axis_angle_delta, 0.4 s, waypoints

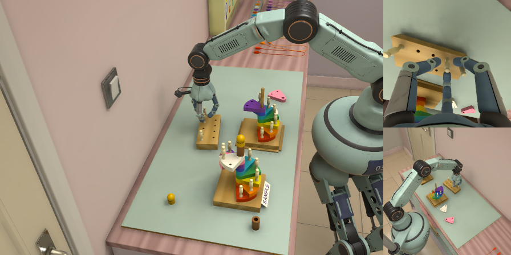R -352 -538 74, 0 0 -100, -77 64 0, 29, tips 0 -23 146, 20 11 147, -19 11 147. Base. Camera 797 -948 978, -75 23 -62, 35 94 -7

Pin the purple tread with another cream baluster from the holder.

position: 0.0 0.0 -0.2; rotation: -0.82 0.54 0.16 0.1; gripper: 2.3; thumb: 0.0 0.5 0.0; index: -0.4 -0.2 0.0; middle: 0.4 -0.2 0.0
